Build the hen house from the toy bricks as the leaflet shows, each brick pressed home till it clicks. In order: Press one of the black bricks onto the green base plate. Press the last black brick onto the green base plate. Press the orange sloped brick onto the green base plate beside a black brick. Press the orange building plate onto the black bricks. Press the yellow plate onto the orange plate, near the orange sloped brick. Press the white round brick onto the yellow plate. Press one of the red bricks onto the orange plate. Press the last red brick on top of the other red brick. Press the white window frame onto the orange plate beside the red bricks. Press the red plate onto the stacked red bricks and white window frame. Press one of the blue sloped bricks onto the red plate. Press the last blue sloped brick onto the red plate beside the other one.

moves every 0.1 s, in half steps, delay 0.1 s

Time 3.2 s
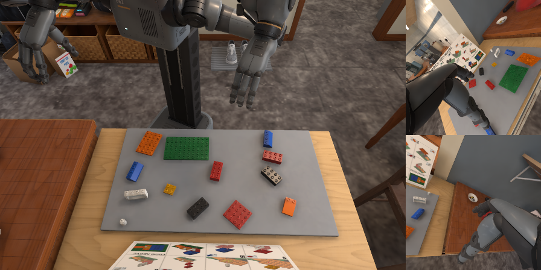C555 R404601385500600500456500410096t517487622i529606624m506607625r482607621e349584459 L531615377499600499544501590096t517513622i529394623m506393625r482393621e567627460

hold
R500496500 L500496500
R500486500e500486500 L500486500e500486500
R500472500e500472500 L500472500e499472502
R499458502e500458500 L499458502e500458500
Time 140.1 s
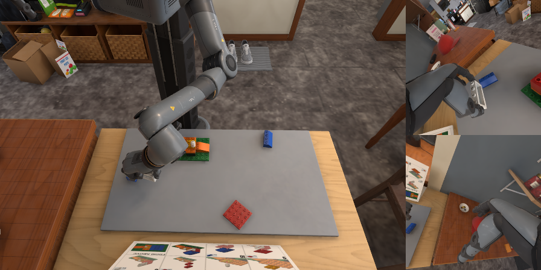C555 R399566374500600500456500410096t517487622i529606623m506607625r482607621e344549448 L459659335499600499598501482037t515490624i527418625m506455563r486458557e516624408

L544466559501564498500e531476495
L544470559503564499500e550454489
L545472558503564499500t508463491e562436486
L545476558503564499500e560426487
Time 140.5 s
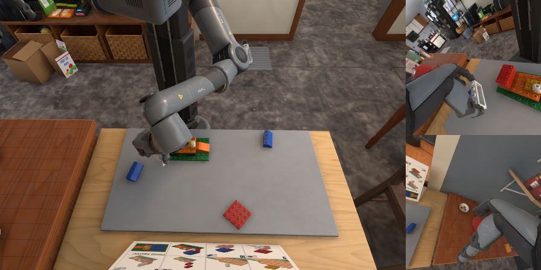C555 R398566374500600500455500410096t517487622i529606623m506607625r482607621e344549448 L468652348499600498580499440037t515490624i527418625m506455563r486458557e524618408

L544484559503566499500e554424490
L543494559503564499500e547426494
L541502558503560499500e539432497
L537508551503554499500e531440500
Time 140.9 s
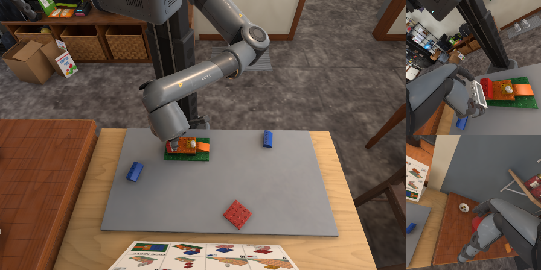C555 R399566374500600500455500410096t517487622i529606623m506607625r482607621e344549448 L477650360500600499543499410037t517490624i527418625m506455563r486458557e536602406

L528528538503542499500e519454498
L517548524503526499500e507480499
L510552512501512498500
L505546504500504500500
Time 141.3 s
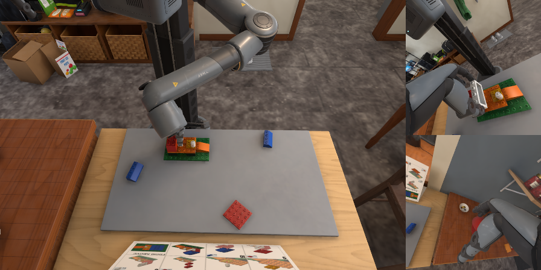C555 R399566374500600500455500410096t517487622i529606623m506607625r482607621e344549448 L482657367500600500518500402037t517490624i527418625m506455563r486458557e540593406

L502532501
L499516502
hold
L500502500
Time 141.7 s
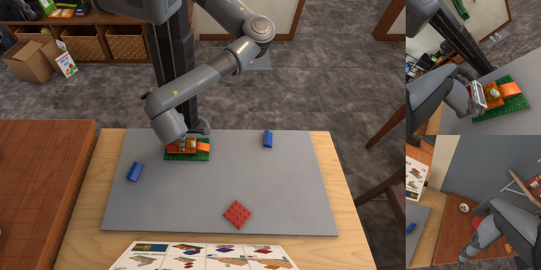C555 R399566374500600500455500410096t517487622i529606623m506607625r482607621e344549448 L482663368500600500517500401037t517490624i527418625m506455563r486458557e539596406

hold
L500500500
hold
hold
L495500502500502500500
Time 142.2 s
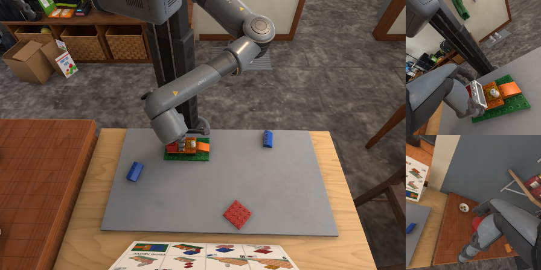C555 R399566374500600500455500410096t517487622i529606623m506607625r482607621e344549448 L482663368500600500517500401037t517490624i527418625m506455563r486458557e539596406

L488500503501502503500
L488502503501502503500t505463492
L491506500499502502500
L496510500
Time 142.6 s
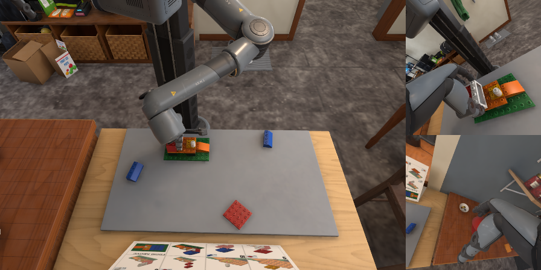C555 R399566374500600500455500410096t517487622i529606623m506607625r482607621e344549448 L480663368499600500516500401037t517490624i527418625m506455563r486458557e539597406

L497510501
L500508500
hold
L500502500
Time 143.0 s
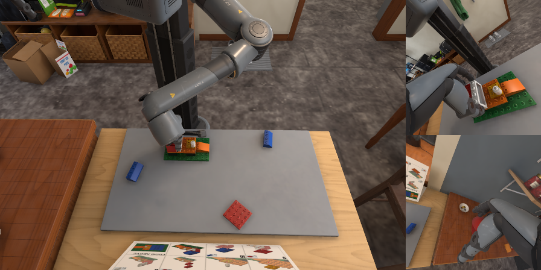C555 R399566374500600500455500410096t517487622i529606623m506607625r482607621e344549448 L480665368498600500516500401037t517490624i527418625m506455563r486458557e538598406

L500504500
hold
hold
L500510500
L500518500
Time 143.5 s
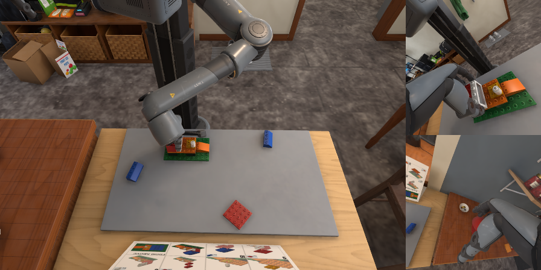C555 R399566374500600500455500410096t517487622i529606623m506607625r482607621e344549448 L480665368499600499516500401037t517490624i527418625m506455563r486458557e538598406

L500526500
L500528500
L500532500t503463492i497537490
L502534501
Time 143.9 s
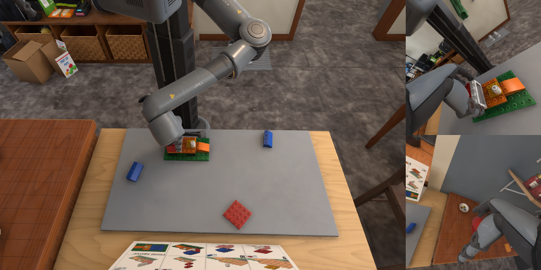C555 R399566375500600500456500410096t517487622i529606623m506607625r482607621e344549448 L480666368499600499516499401037t517490623i527418625m506455563r486458557e537599406

hold
L500526500
L500516500
L500508500
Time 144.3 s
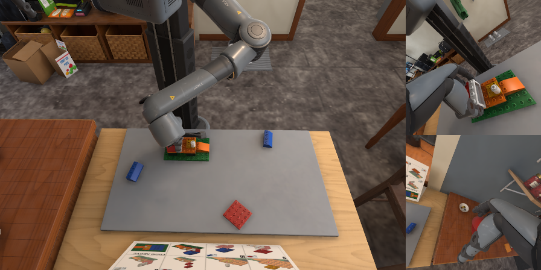C555 R399566375500600500456500410096t517487622i529606623m506607625r482607621e344549448 L480667368499600499516499401037t515490623i527418625m506455563r486458557e537600406

L500504500
L500502500
hold
hold
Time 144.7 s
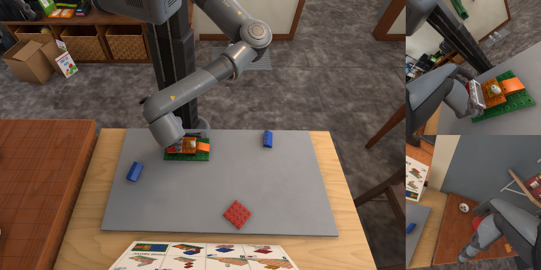C555 R399566374500600500455500410096t517487622i529606623m506607625r482607621e344549448 L480667368499600500516500401037t515490623i527418625m506455563r486458557e538599406

L500500500t502481498i498519497
Lt500499500i500500501
L500500500t500501500i500499500
Lt500501500i500499500
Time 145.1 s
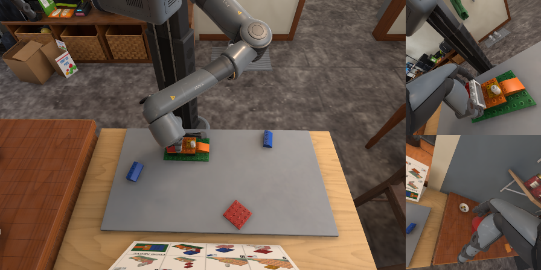C555 R399566374500600500455500410096t517487622i529606623m506607625r482607621e344549448 L480667368499600500516500401039t514491623i527416625m506455563r486458557e538599406

Lt500501500i500499500
R502500501 Lt500502500i500498500
Lt501505500i500496500m500501503r500501503
L500490500t502508500i501492500m500501507r500502506
L502476501t502506500i501495500m500501508r500502506
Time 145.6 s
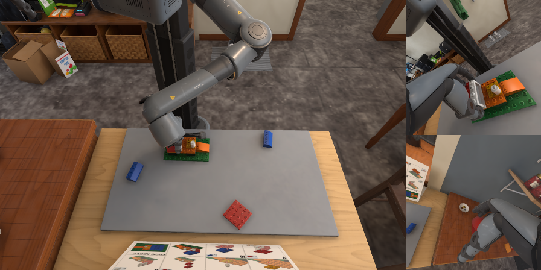C555 R399566374500600500455500410096t517487622i529606623m506607625r482607621e344549448 L480667368499600500515500401044t514495623i527413625m506455564r487458557e538599406

L500458504t501503500m500500507r500501506
R497500501 L499446511t501500500m500500505r500500504
L497454530r500500503
L498474550m500500502
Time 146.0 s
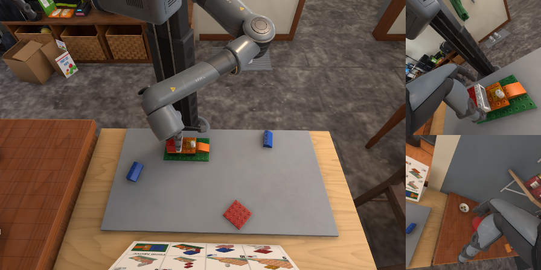C555 R399566374500600500456500410096t517487622i529606623m506607625r482607621e344549448 L480659369499600499515500401051t516500623i528408625m506456573r487460565e540595406

L499496553r500500501
L500508538
L499510520
L498508508
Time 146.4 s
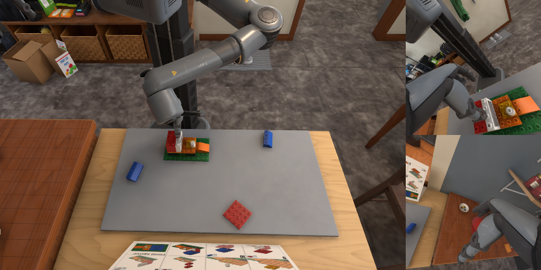C555 R399566374500600500456500410096t517487622i529606623m506607625r482607621e344549448 L479657378499600499515499401051t517500623i528408625m506456575r487460566e544592410

L499506502
hold
hold
L499510502
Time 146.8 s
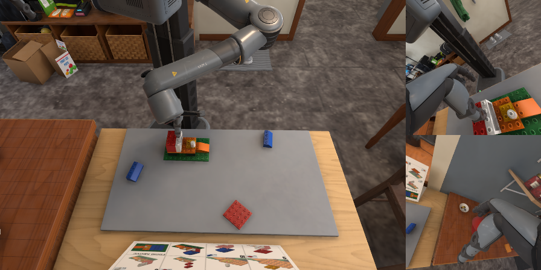C555 R398566374500600500455500410096t517487622i529606623m506607625r482607621e344549448 L479658379499600499515500401051t517500623i528408625m506456575r487460566e545592410

L497520501
R500500500 L497526501
L500526500
L502534501
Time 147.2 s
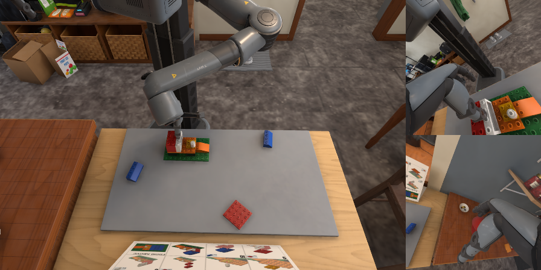C555 R399566374500600500455500410096t517487622i529606623m506607625r482607621e344549448 L479660379499600498516499401051t518499623i528408625m506456575r487460566e544593410

L504538497
L503540495
Lt498497501
L503530493t498496501
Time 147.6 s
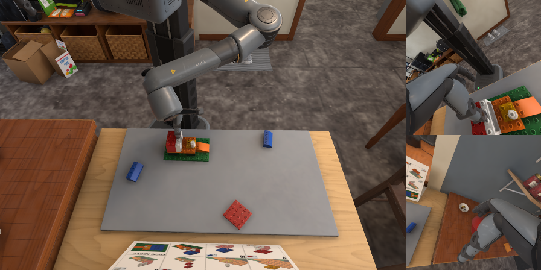C555 R398566376500600499456500410096t517487622i529606623m506607625r482607621e344549448 L479661380500600493516493401053t518502623i528408625m506456575r487460566e545593411

L504520491517500502500
L504512491t497495501
L503506493
L502500496
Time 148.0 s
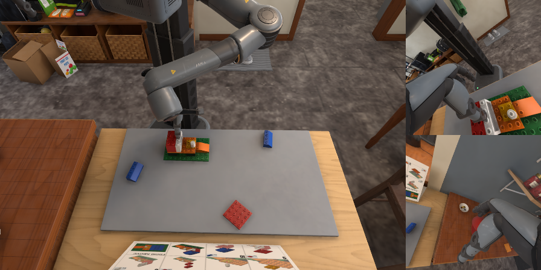C555 R398566375500600500455500410096t517487622i529606623m506607625r482607621e344549448 L479660380500600495516495401051t517500623i528408625m506456575r487460566e545593411

L501492498t499498501
L498488499
L497488501t501500500
R502500501 L499492502t501502499
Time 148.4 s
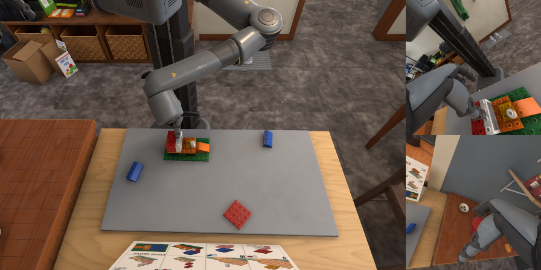C555 R399566374500600500455500410096t517487622i529606623m506607625r482607621e344549448 L479659379499600499516499401049t515497624i528408625m506456575r487460566e544593410

R502500501
hold
hold
hold
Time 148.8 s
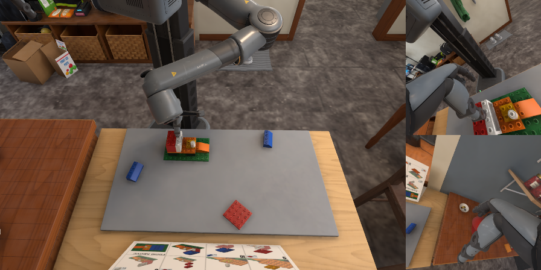C555 R399566374500600500455500410096t517487622i529606623m506607625r482607621e344549448 L479658379499600500515500401050t516499624i528408625m506456575r487460566e544593410

Le500512504
Le498534513
R499500502 Le494548517
Le493540514
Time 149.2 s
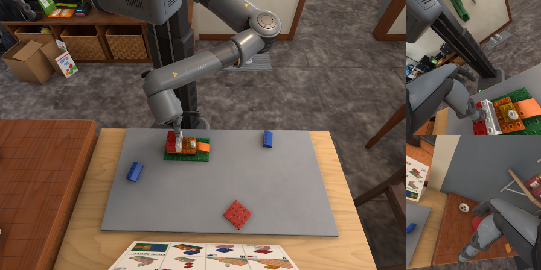C555 R399566374500600500455500410096t517487622i529606623m506607625r482607621e344549448 L479658380499600500516500401050t516499624i528408625m506456575r487460566e544596411

hold
hold
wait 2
Lt500501500i500498500
Lt501505500i501494500
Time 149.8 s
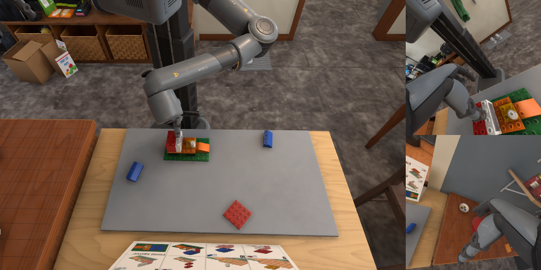C555 R399566374500600500455500410096t517487622i529606623m506607625r482607621e344549448 L479658380499600500516500401050t516499624i528408625m506456575r487460566e543601413

Lt500510499i501489499
Lt500511499i501489499
Lt500509499
hold
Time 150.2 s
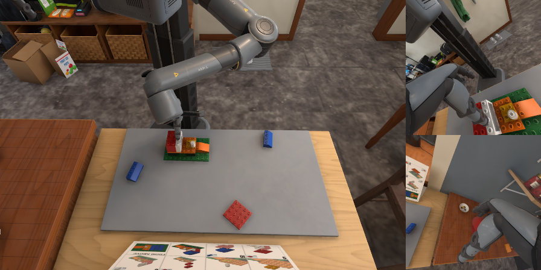C555 R399566374500600500455500410096t517487622i529606623m506607625r482607621e344549448 L479658380499600500516500401068t516510623i529396624m506456575r487460566e543601413

hold
Lt500501500
L500498500t500491502i499506501
L503490495500496500500t500488502i499512501e504484495
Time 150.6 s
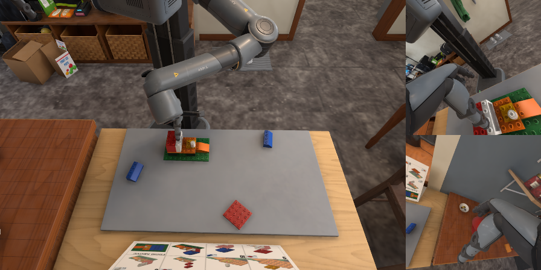C555 R399566374500600500455500410096t517487622i529606623m506607625r482607621e344549448 L479658380499600500516500401071t517513622i529395624m506456575r487460566e543601413

L508480488500490500500i499514499e510466494
L519480474500474500500t500494500i499505500e515464501
L530486457500458500500t500495500i500504499
L539494443500446500500t500496499i500502500
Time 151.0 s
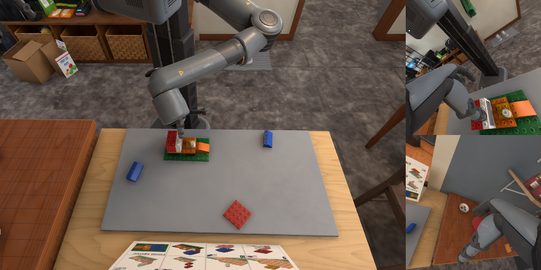C555 R398566374500600500455500410096t517487622i529606623m506607625r482607621e344549448 L482654375499600500529500404052t517500624i528408624m506456575r487460566e545595413

L543498434500440500500t500495501i499508500m500500499
L547500431500436500500t500499500i500501500m500499500
L546502433500436500500t500500499m500500501
L545508435500436500500m500500501e508506515
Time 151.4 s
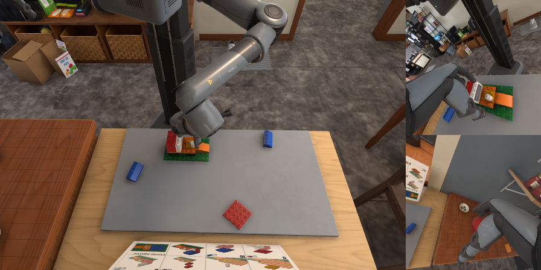C555 R399566374500600500455500410096t517487622i529606623m506607625r482607621e344549448 L491654362499600500568501426045t517496624i527413624m506456575r487460566e548593416

L545514435498436499500
L546520433499436497500
L544520432500438500500
L544520432500436500500
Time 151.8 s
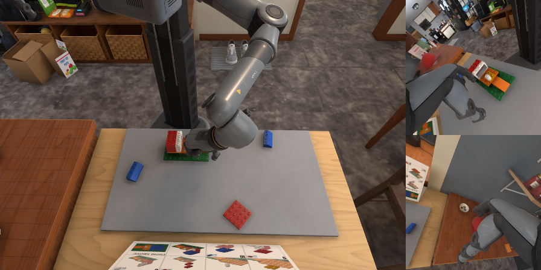C555 R399566374500600500455500410096t517487622i529606623m506607625r482607621e344549448 L501657347499600500594501466046t517497622i527412624m506456575r487460566e549594418

L545520435498436499500
L543520434498438499500
L543520434498438499500
L544520432499436497500
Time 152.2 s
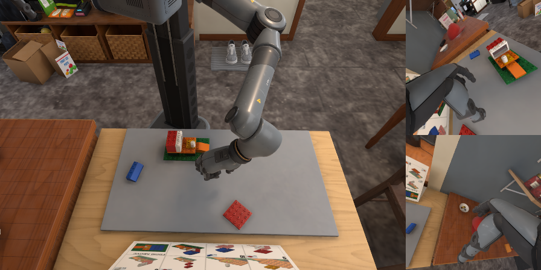C555 R399566374500600500455500410096t517487622i529606623m506607625r482607621e344549448 L511661333498600500599501512046t517497622i527412624m506456575r487460566e549597418

L544520432499436497500e495500496
L544520432498436499500
L543520434498438499500
L539522439498442499500
